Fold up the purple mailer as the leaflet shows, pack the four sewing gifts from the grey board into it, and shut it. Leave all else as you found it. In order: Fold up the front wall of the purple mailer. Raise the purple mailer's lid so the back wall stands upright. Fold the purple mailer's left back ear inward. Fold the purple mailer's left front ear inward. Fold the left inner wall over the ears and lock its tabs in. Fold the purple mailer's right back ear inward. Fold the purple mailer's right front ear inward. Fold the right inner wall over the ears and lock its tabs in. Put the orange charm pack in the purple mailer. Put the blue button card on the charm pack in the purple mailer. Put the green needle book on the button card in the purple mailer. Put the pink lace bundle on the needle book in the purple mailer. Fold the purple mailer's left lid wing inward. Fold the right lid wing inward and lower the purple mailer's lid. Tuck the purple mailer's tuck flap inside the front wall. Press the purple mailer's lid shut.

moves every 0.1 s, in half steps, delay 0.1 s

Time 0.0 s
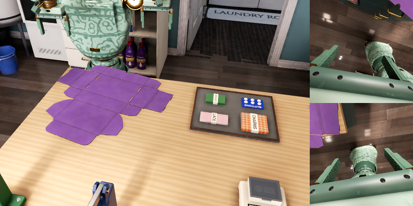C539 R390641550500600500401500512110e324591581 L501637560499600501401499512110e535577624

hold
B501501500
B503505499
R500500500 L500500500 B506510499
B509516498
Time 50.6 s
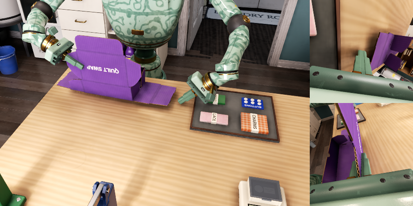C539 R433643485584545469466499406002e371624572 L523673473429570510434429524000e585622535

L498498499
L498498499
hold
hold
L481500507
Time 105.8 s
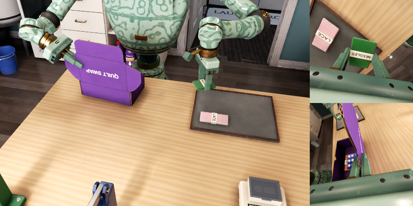C539 R434639480583550474466507406002e381632564 L541654478500600500465500594054e597612519

L400490506499432502500e435502447
L400492506500432500500e432494450
L403490506499432502500e430488453
L403490506499434502500e429488457
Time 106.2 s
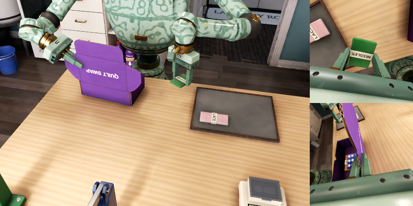C539 R434639480583550474466507406002e381632564 L519652479501600500423501564054e581611507

L402494513500450503500
L404496520500468503500
L406496527499482502500
L404498531e418502482
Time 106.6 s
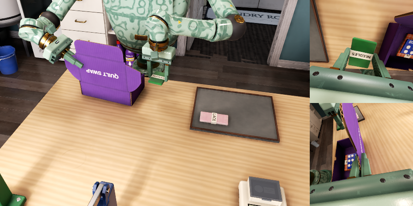C539 R434639480583550474466507406002e381632564 L498651482501600500406500535054e564608499

L405498534e415506488
L405498534e414502492
L406498533e413498499
L406502533e413500507
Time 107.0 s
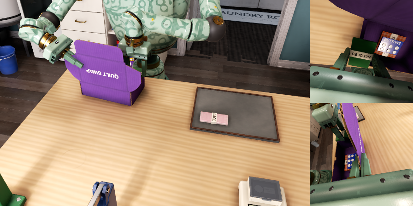C539 R434639480583550474466507406002e381632564 L476651489501600500406501534054e544608497

L410520528e415514516
L418540519e423528528
L448560508
L479572500
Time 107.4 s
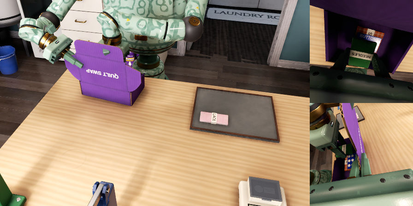C539 R434639480583550474466507406002e381632564 L457657494501600500406501534054e528613502

L497562497
L501540498
L503518500
hold
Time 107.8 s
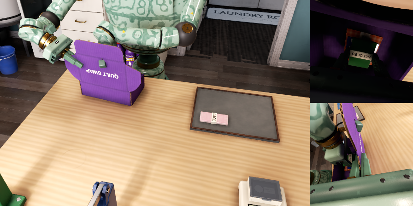C539 R434639480583550474466507406002e381632564 L456669494500600500406500534054e527619506

hold
hold
L500500500500500500513
hold
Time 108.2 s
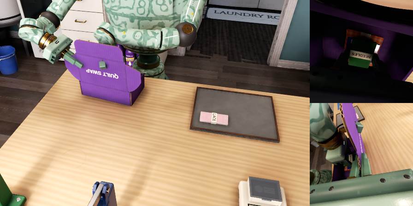C539 R434639480583550474466507406002e381632564 L456669494500600500406500534067e528619506

L502500501
hold
L503476503
L506430505
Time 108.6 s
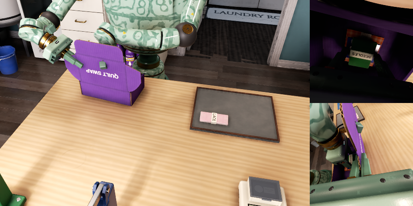C539 R434639480583550474466507406002e381632564 L456667494500600500406500534067e528618505

L527414499
L564432490
L591460478e586482477
L603484470e594500489
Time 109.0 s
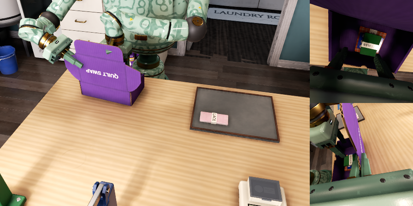C539 R434639480583550474466507406002e381632564 L469652492500600499406500534067e540610498

L604496468e596502498
L605500467e595500506
L604502465501504498500e593502512
L602502464501510498500e586504516
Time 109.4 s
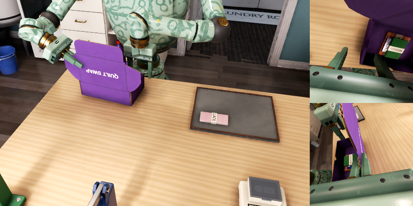C539 R434639480583550474466507406002e381632564 L491652484499600500406500535067e561611500

L599504459501528498500e577506524
L597508452501550498500e565512529
L595510448500564497500e553518530
L594510446498570499500
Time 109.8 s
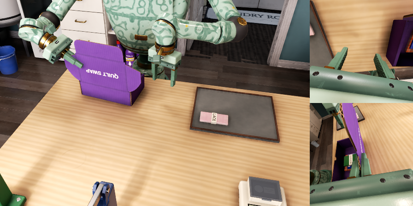C539 R434639480583550474466507406002e381632564 L513654474500600500423500564067e576613506

L592510445500570500500
L593510448500570497500
L593510448500572497503e522516524
L591510446500572500500
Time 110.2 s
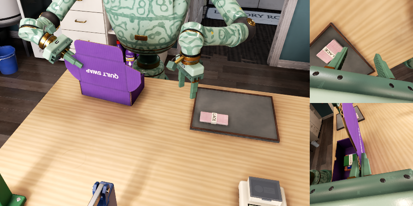C539 R434639480583550474466507406002e381632564 L534656462500600501468499595070e584616512

L591510446498570499500
L592510445498570499500
L572508459498554499500
L533504483498526499500
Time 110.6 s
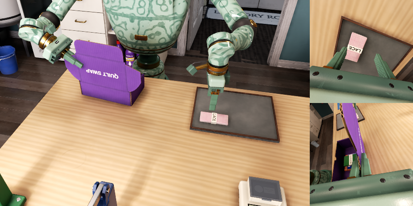C539 R434639480583550474466507406002e381632564 L553658451499600500516500599070e586618514

L505500497
hold
hold
hold
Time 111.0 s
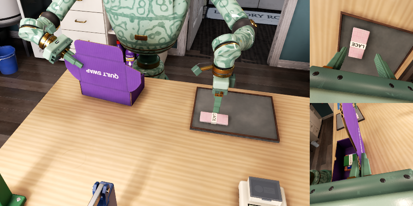C539 R434639480583550474466507406002e381632564 L553658450500600500519500598070e586618514

hold
L497498500
hold
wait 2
L499538492e479524503
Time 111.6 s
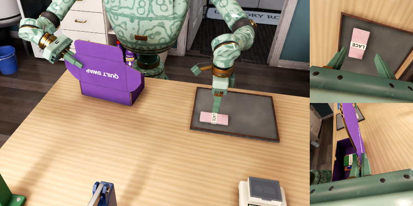C539 R434639480583550474466507406002e381632564 L553658450500600500519500598070e585618514

L500572484
L501570490
L501548498
L502524501
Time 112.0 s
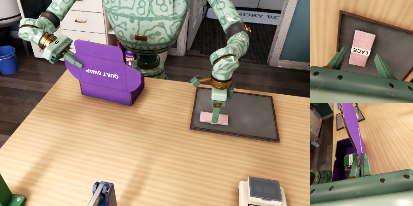C539 R434639480583550474466507406002e380632564 L553671448500600500519500598070e580624515

hold
L500500500
L499500502500500500476
hold
hold
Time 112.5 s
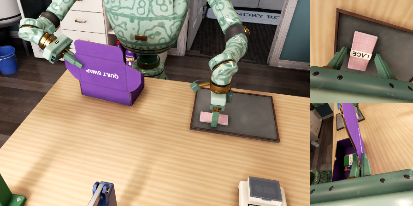C539 R434639480583550474466507406002e381632564 L553673448500600500519500598070e580624515

L500498500
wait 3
L502500501500500500496
hold
L500498500
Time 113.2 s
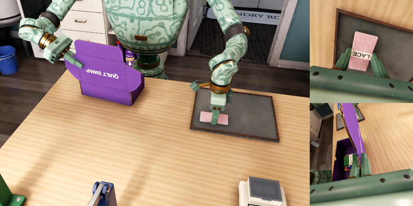C539 R434639480583550474466507406002e381632564 L553673448500600500519500598049e580624515

L500498500
L499494502
L497474503500498500500
L493450505500492500500
L473438519500468500500
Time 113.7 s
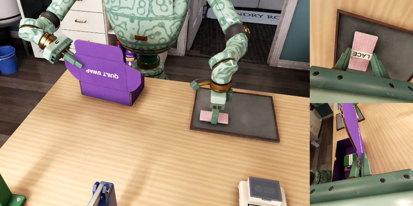C539 R434639480583550474466507406002e381632564 L553669448500600500517500599049e581622514

L451436532500444500500
L439444540500434500500
L430456545502434501500
L423474550502436501500
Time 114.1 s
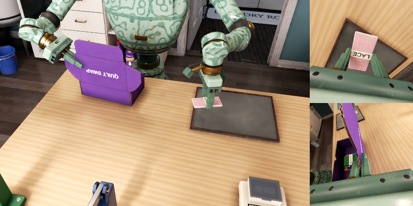C539 R434639480583550474466507406002e381632564 L542656455501600499476501597049e584617512

L417486553502436501500
L415490556500436503500e480490483
L413492555500436503500e472492481
L413492555502436501500e466488476
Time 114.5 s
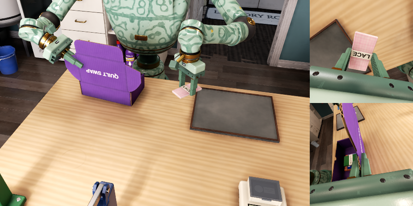C539 R434639480583550474466507406002e381632564 L524653467500600499433501575049e580614508

L413492555502438501500
L413492552500446503500
L411494548499460502500
L407496541500478500500e429496476
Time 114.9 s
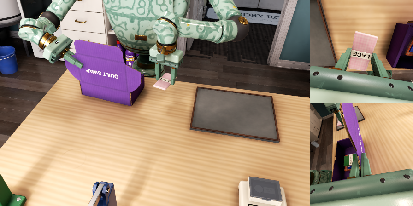C539 R434639480583550474466507406002e381632564 L505651479500600500408500540049e570610501

L405498534e421502482
L406498533e418502488
L406498533
L405498534
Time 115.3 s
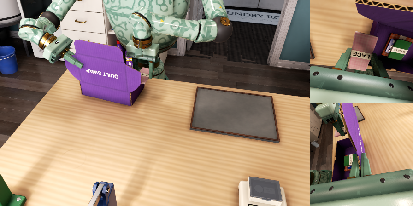C539 R434639480583550474466507406002e381632564 L484651486501600500406501534049e551610498

L406502533e414502505
L410516528e415516516
L415530522
L439550513
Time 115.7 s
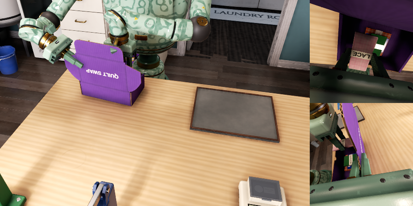C539 R434639480583550474466507406002e381632564 L463653493501600500406501534049e531611500

L465562504
L487554500
L497536500
L503518500
